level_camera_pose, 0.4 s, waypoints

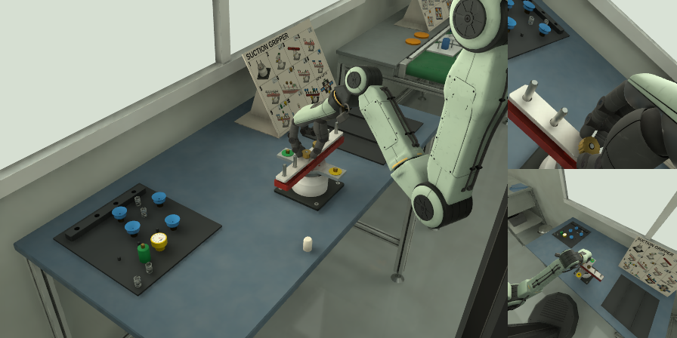R 142 768 1181, 0 100 0, -88 0 47, 17, tips 19 40 148, 31 75 150, 8 76 150, -13 48 77. Base. Camera 916, 0 57 82, 100 1 0
R535692545500600500412500547017t500500500i500500500m500500500r500500500 B500500500

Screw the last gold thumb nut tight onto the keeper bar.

R536692545500600500422500563002t504535484i497481493m499480491r500500495
